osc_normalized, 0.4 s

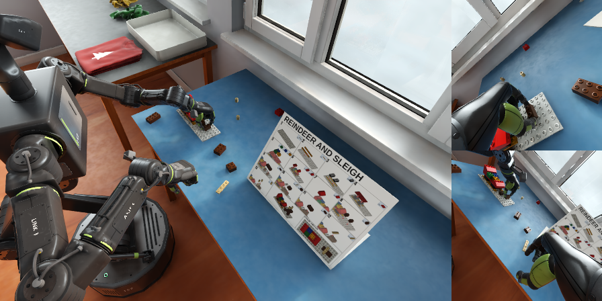R 381 -243 145, 1 -1 -100, 82 57 0, 22, tips 15 21 124, 15 72 125, 6 43 74, -10 40 66, -21 39 60. L 547 110 40, 2 -1 -100, -96 -27 -2, 15, tips 16 -26 125, 15 -67 125, 7 -45 63, -10 -43 56, -22 -42 51. Base. Camera 380 -759 875, 18 63 -75, 95 -30 -2

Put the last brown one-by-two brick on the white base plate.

[0.000, 0.000, 0.000, 0.000, 0.000, 0.000, 0.54, 0.000, 0.000, 0.000, 0.000, 0.000, 0.000, 0.000, 0.000, 0.000, 0.000, 0.000, 0.000, 0.000, 0.000, 0.000, -0.012, -0.039, -0.044, 0.028, 0.035, -0.045, 0.99, 0.000, 0.000, 0.000, 0.000, 0.000, 0.000, 0.000, 0.000, 0.000, 0.000, 0.000, 0.000, 0.000, 0.000, 0.000, 0.000, 0.000, 0.000]
